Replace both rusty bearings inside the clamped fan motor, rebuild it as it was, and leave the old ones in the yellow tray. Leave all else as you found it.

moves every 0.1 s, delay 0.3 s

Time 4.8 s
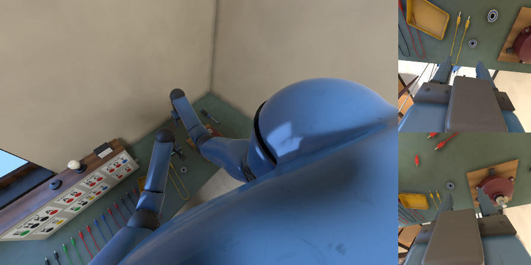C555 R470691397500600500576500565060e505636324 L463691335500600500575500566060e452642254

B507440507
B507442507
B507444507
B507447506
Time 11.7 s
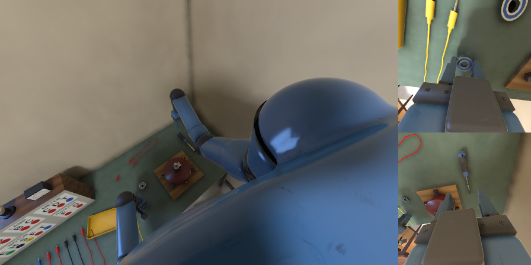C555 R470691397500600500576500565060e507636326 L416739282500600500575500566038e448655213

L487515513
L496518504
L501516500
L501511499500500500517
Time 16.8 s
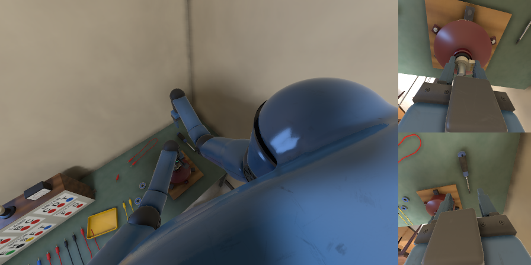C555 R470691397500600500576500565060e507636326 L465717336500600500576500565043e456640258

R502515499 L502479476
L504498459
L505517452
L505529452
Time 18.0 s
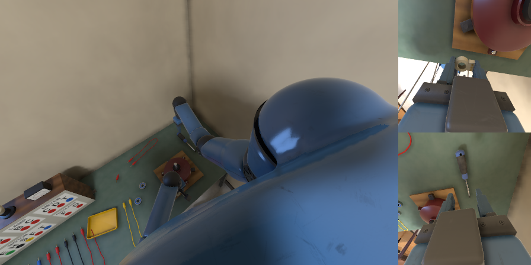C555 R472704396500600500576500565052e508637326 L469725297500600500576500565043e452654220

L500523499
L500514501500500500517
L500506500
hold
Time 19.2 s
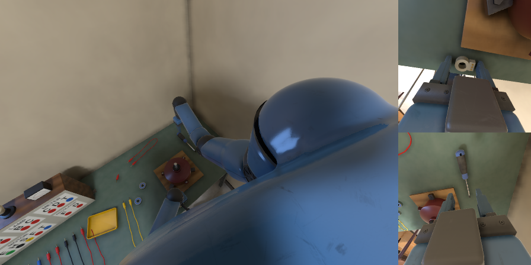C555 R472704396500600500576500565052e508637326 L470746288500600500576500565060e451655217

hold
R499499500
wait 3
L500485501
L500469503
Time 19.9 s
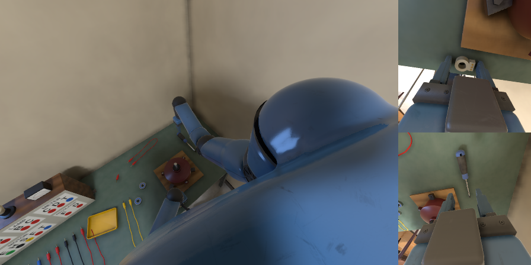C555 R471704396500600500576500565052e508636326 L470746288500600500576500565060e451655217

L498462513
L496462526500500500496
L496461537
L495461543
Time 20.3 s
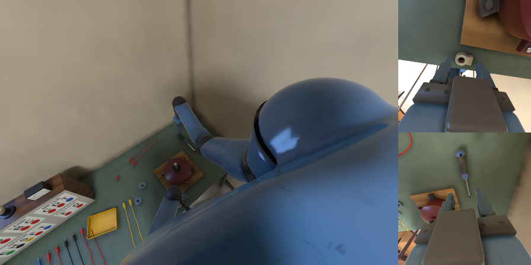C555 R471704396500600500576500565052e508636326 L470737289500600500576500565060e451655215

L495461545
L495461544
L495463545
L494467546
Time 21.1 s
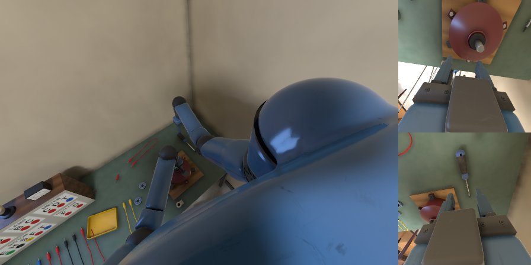C555 R471704397500600500576500565052e508637326 L465705326500600500576500565056e454648244

L500533501
L500531499
L500523499
L500514500501500500479
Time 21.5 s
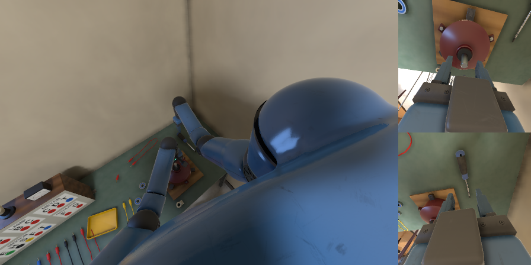C555 R471704396500600500576500565052e508636325 L464710335500600500576500565056e455642255

L500506500
L500501500500500500500
hold
hold
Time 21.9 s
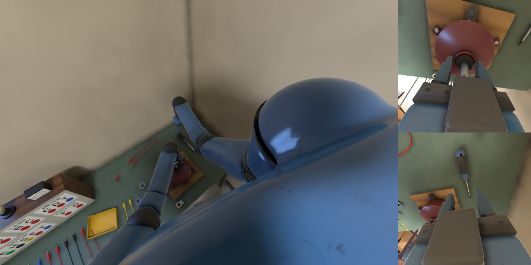C555 R471704396500600500576500565052e508637326 L464719335500600500576500565056e455641258

L500500499
hold
hold
L500500500500500500495
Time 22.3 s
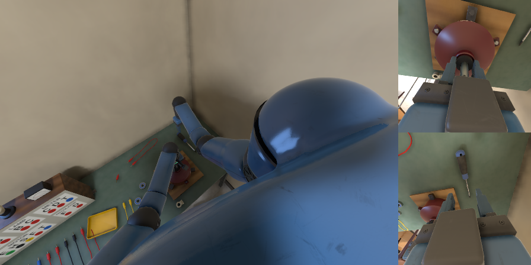C555 R471704396500600500576500565052e508637326 L464719335500600500576500565039e455641258

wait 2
L500486500
L500472500
L500463499
L498462498
L490471494
L480484488
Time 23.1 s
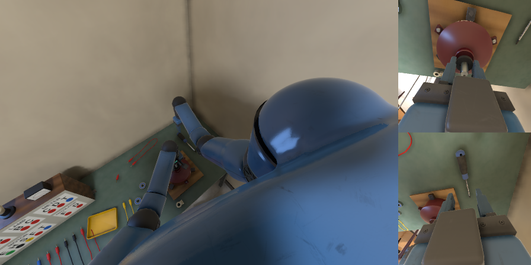C555 R471704396500600500576500565052e508636326 L464713335500600501576500565039e455642256

L468499481
L459510476
L456516473
L456518473
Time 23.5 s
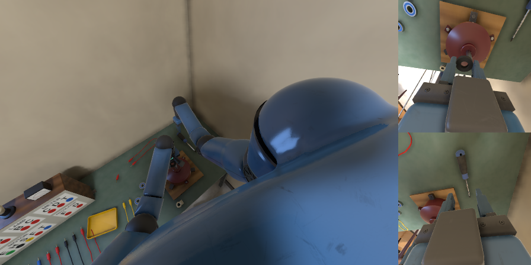C555 R471704396500600500576500565052e507636326 L459701332500600501576500565039e453644252

L457520474
L459521475
L466517480
L474513485
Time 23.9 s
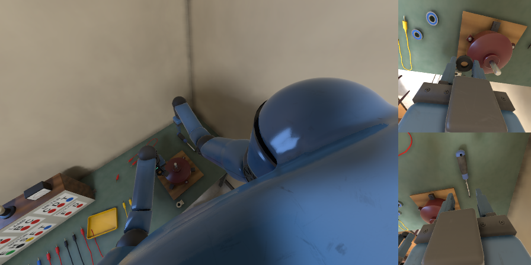C555 R471704396500600500576500565052e508636326 L441707321500600500576499565039e447649241

L486507492
hold
hold
hold
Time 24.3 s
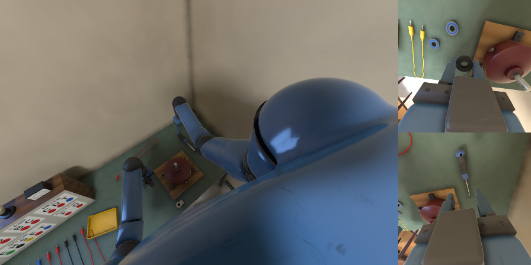C555 R471704396500600500576500565052e508636326 L426714312500600500576499565039e444651234

hold
R500500499 L500500500
R500504499e500505499 L500504500e500504500
R500511500e500512500 L500511499e500512500
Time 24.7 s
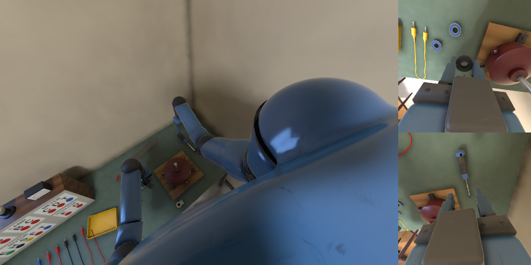C555 R471704396500600500576500565052e508637326 L425715311500600500576500565039e443652233

R500519500e500519500 L500518499e500519500
R500524500e500521500 L500524500e500521500
R500526500e500521500 L500527501e500520501
R500523500e500520500 L500523500e500520501
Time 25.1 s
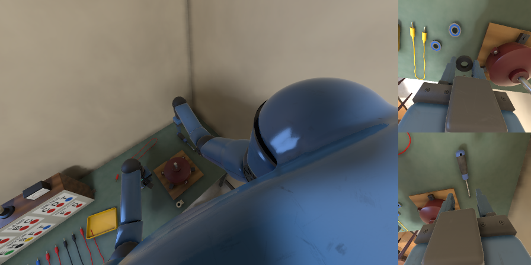C555 R471704396500600500576500565052e508637326 L425715311500600500576500565039e444652234

R500519500e500520500 L500518500e500520500
R500518500e500520500 L500518499e500520500
R500519500e500520500 L500520499e500520500
R500519500e500521500 L500520500e500520500
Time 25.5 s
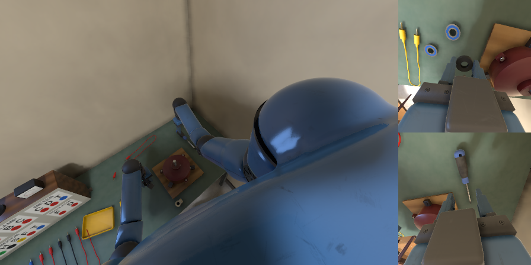C555 R471706396500600500576500565052e508636326 L425717311500600500576500565039e444651234

R500517500e501522499 L500517500e500521500
R500511500e501519499 L500511500e500518500
R500504500
hold
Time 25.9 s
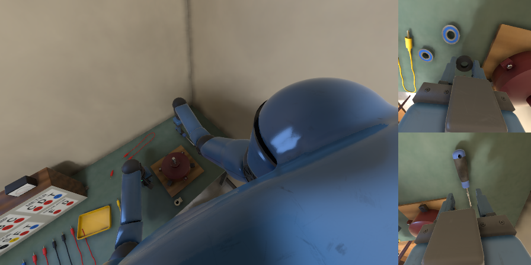C555 R471705396500600500576500565052e508636326 L425717311500600500576500565039e443652234

hold
hold
hold
R501515500 L500507501
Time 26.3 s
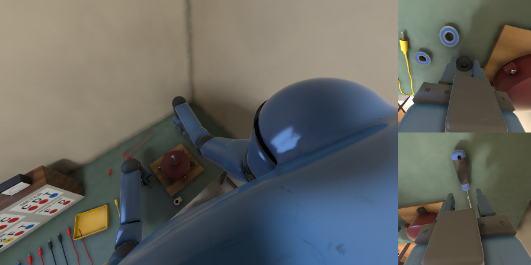C555 R471704396500600500576500565052e508636326 L425715311500600500576500565039e444652233

R501529499 L501513501
R501533499500501500500 L501513500
R500530500 L500510500
R501523500
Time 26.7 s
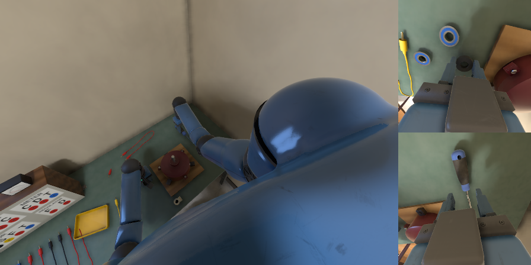C555 R471706397500600500576500565052e508636326 L425716311500600500576500565039e443651234

R500514500 L500502499
R500506499
hold
R500500500500500500465 L500500500499500500517
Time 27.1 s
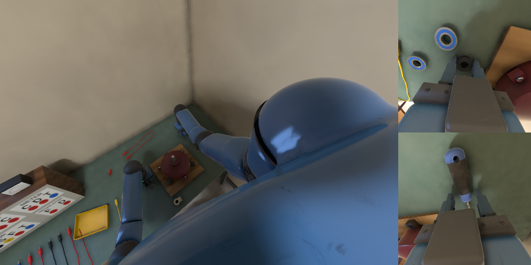C555 R472719396500600500576500564052e506633330 L425721312500600500576500565039e443651234

R500500500
L500500500
hold
R500499500
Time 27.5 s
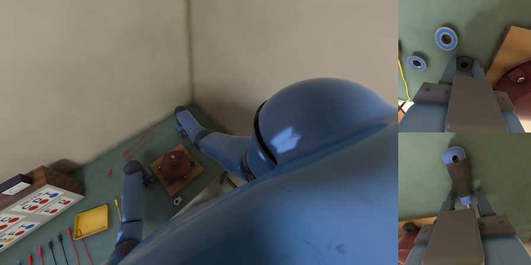C555 R472721396500600500576500564052e505632331 L425721312500600500576500565039e443651235

hold
hold
hold
R500497500 L500497500
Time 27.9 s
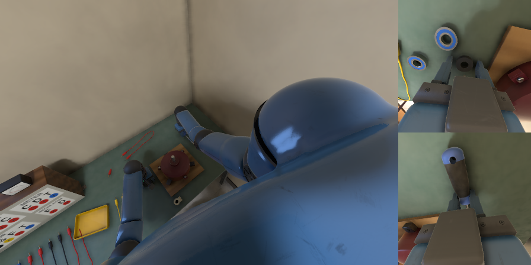C555 R472721396500600500576500564026e506633330 L425721311500600499576500565056e443651235

R500491500e501494499 L500491500e500492499
R500484500e501485499 L500484499e500484499
R500477500e501482498 L500478499e500480499
R501475499e502483497 L500476499e500480499
R501477499e501482498 L500478500e500480500
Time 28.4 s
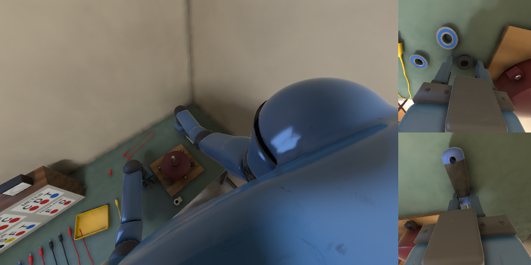C555 R472720396500600500576500564026e506634330 L425720311500600499576500565056e443652234

R500480500e500481499 L500480500e500480500
R500482500e500481500 L500481500e500481500
R500481500e500481500 L500482500e500481500
R500483500e500480501 L501484500e500480500
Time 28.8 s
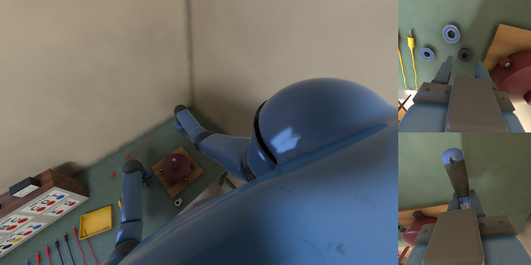C555 R472719396500600500576500564026e506635329 L425719312500600500576500565056e443652234

R500490500e499480503 L501490500e500483500
Re498488502 Le500491500
R500499500
hold
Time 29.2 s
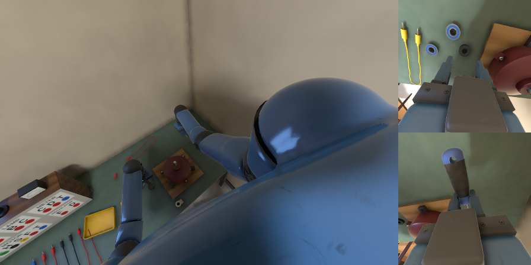C555 R472720396500600500576500564026e506634329 L425720311500600500576500565056e443652234

hold
hold
R501494494503495505500 L504492504501502498496
R503489487505491510500 L508485509502505496500
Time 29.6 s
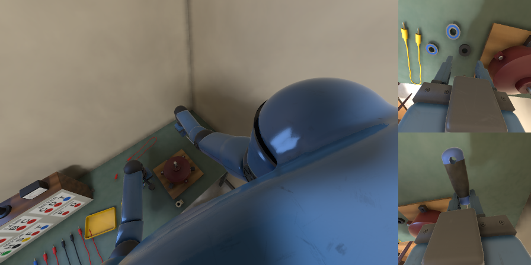C555 R472721396500600500576500564026e506633330 L425721311500600499576500565056e443651235

R505487483506489512500 L511482512502507495500
R505483480507486515500 L514478515503508493500
R506479474508483519500 L517471521503510492500
R506476470510481522500 L519468523503512490500
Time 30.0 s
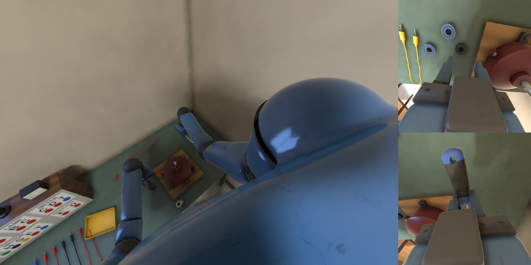C555 R473718393491599504570504571026e511640322 L427717314504600501579496561052e443651235

R507472466512478525500 L522463527504514489500
R508468462513476527500 L524459529505515488500
R508467460513475528500 L526458529505516488500
R508468461512476527500 L525458529505516487500
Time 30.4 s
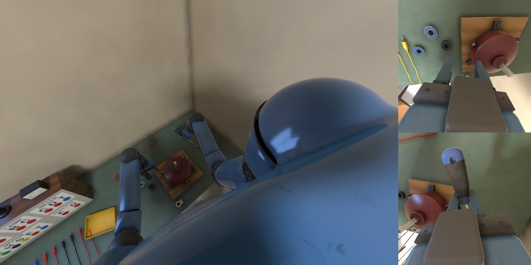C555 R475708381460591511547510588026e523651303 L435704323518598504586482547052e442649242

R508473468510480523500 L524458529504516487500
R506480477508485517500 L524459529504515488500
R502490488504492509500 L525460530504514489500
L525463530504512490500
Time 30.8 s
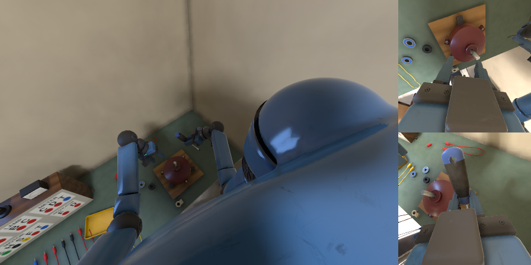C555 R479694365425566505510504599026e532655284 L446686337537593505590463523052e440643254

L524468530503508493500
L523474528501504497500
L521479524
R501499499 L515485519
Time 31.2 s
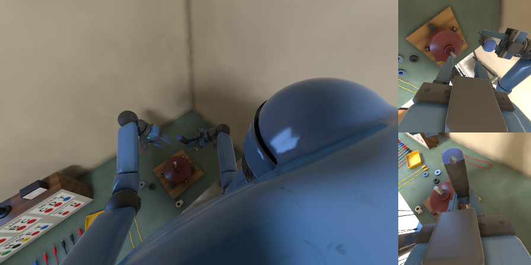C555 R480691360418557500499499600026e533655280 L457669350551586501586449503052e439632269

L508493509
hold
L499500500501500499500
hold
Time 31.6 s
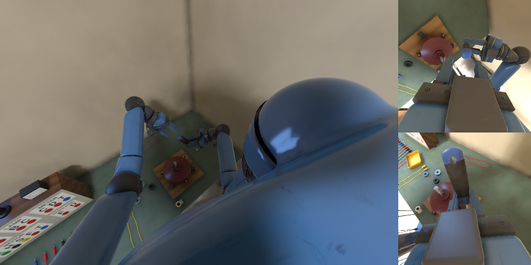C555 R480691360418557500499499600026e533655280 L464661360552585500585448501052e441621280

hold
L506509500498501500500
L513518501496502500500
L517523501496501500500
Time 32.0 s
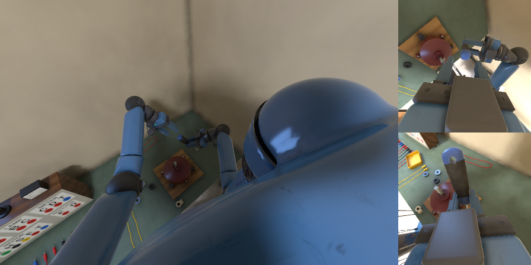C555 R480691360418557500499499600026e533655280 L465661360553585501585447501052e442620280

L518526500498501501500
L517527498
L517527498500500500500
L515525498
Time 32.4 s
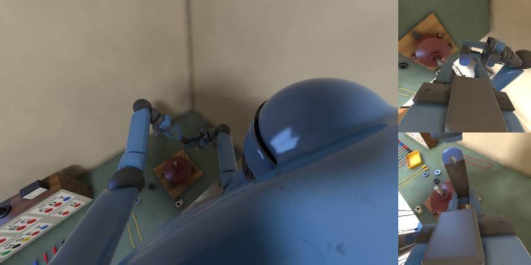C555 R480691360418557500499499600026e533655280 L470669360553585496585447502052e444617282

L513520498
L510515499
L507510500
L503505500
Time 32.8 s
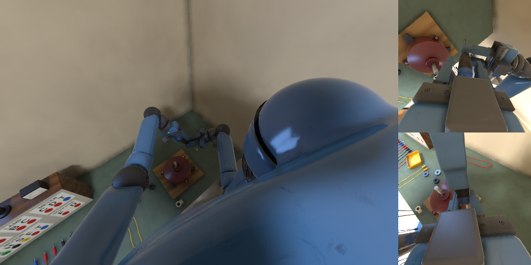C555 R480691360418557500499499600026e533655280 L477681360553585495585447501052e447616284

hold
hold
L500499499500500500468
hold
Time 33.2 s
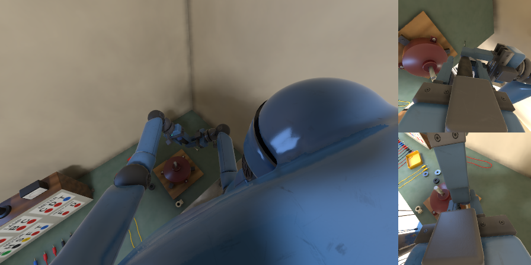C555 R480691360418557500499499600026e533655280 L480685359553585495585447501052e449615284

hold
hold
hold
hold
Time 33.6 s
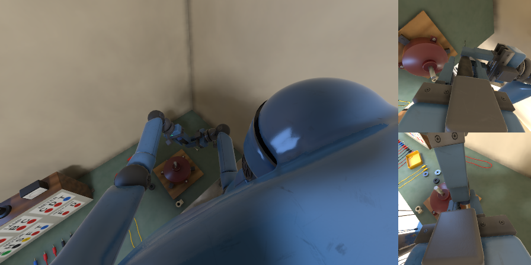C555 R480691360418557500499499600026e533655280 L480685359553585495585447501039e449615284

R500499500500499500500
hold
hold
R500500500500500500526
hold
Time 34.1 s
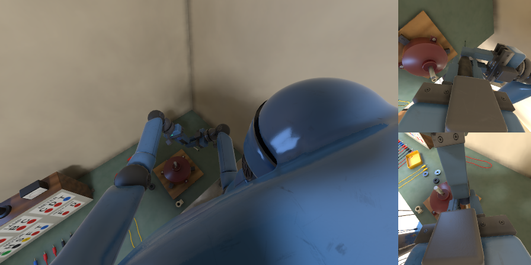C555 R480691360418557500499499600026e533655280 L480685359553585496585447502030e449615284

hold
hold
hold
hold
R502498499
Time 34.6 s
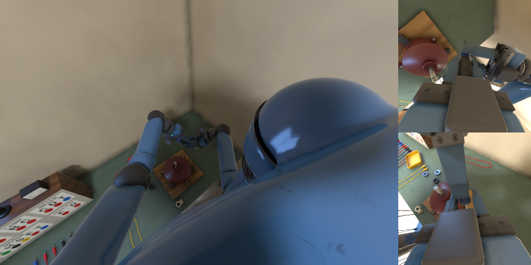C555 R480691360418557500499499600044e533655280 L480685359553585495585447501030e449615284

R511492499
R522486499500500499500 L499499500500501501500
R531487499500500493500 L496500498503508509500
R537493497499500485500 L492501496507517517500
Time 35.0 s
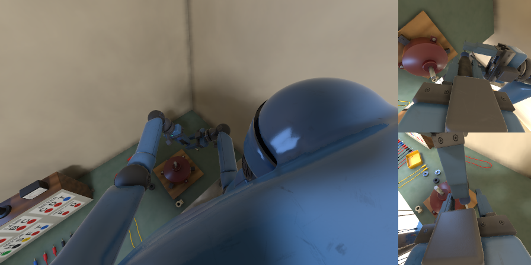C555 R481690360418557500499499600052e533655280 L480685359553585495585447501030e449615284

R542504495499501473500 L488501495509524525500
R547514493499501461500 L485500496511528529500
R549517492499502456500 L487500496509525526500
R549515492499502457500 L490499497507519519500
